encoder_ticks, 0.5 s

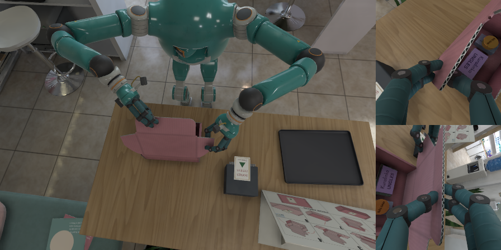R joints 125 84 -69 112 -81 40 -143, 594 -85 255, 56 68 -48, 59 7 80, 0, tips 0 -7 144, 12 10 146, -12 5 145. L joints 117 73 -66 100 -85 59 -87, 635 110 145, 45 -49 -75, -78 -63 -6, 0, tips 0 10 144, 12 -1 143, -12 -12 146. Torso joints 328. Base. Camera 846 89 891, -36 -8 -93, -8 100 -5
3474,3008,1261,3322,1126,2499,423,0,0,-7,144,12,10,146,-12,5,145,3374,2881,1302,3181,1082,2715,1063,0,0,10,144,12,-1,143,-12,-12,146,328,0,0,2048

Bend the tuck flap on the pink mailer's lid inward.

3435,3034,1249,3397,979,2433,367,0,0,14,131,12,-14,134,-12,-10,138,3377,2892,1296,3234,1034,2701,1170,0,0,-12,132,12,12,137,-12,8,137,328,0,0,2048
